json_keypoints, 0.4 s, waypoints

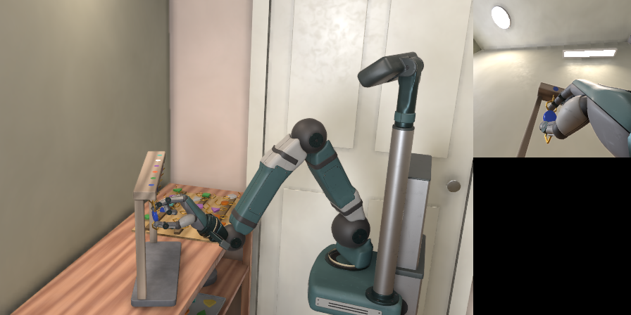R 511 380 246, 66 75 -6, 24 -13 96, 14, tips 14 26 124, 15 66 125, 6 44 69. Base. Camera -97 1491 798, 32 -90 -30, -94 -34 3
{"arm": {"points": [431.5, 290.8, 253.9, 506.9, 382.7, 230.2, 514.9, 378.3, 262.8], "thumb": [14.5, 26.0, 124.0], "index": [15.0, 66.1, 125.3], "middle": [6.3, 43.6, 68.6]}, "base": [0.0, 0.0, 0.000]}

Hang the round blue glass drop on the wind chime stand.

{"arm": {"points": [431.6, 290.5, 254.2, 506.2, 382.8, 227.9, 515.4, 377.9, 265.4], "thumb": [15.5, 22.9, 124.3], "index": [15.2, 69.4, 125.6], "middle": [6.2, 43.8, 69.1]}}
